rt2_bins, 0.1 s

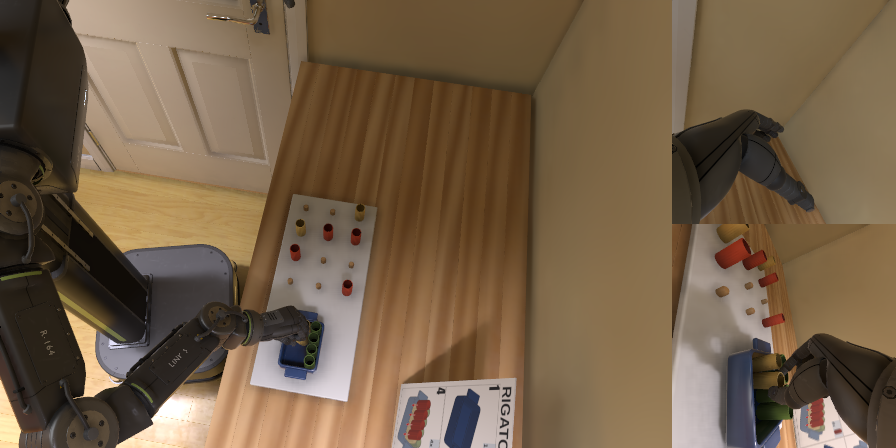R 449 -303 69, 40 -32 -86, 84 51 20, 9, tips 13 24 105, 13 54 106, 5 37 56, -9 35 50, -18 34 45. L 506 136 530, 74 -57 -34, -54 -82 19, 81, tips 13 10 103, 18 -89 104, 3 -89 105, -11 -90 102, -24 -88 86. Camera 476 -567 1165, 6 42 -91, 100 -9 2

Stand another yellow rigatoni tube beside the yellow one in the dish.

0 128 128 128 128 128 128 255 128 127 128 127 129 128 128 128 128 128 128 128 129 128 129 128 128 128 128 128 128 0 128 128 128 128 128 128 128 128 128 128 128 128 128 128 128
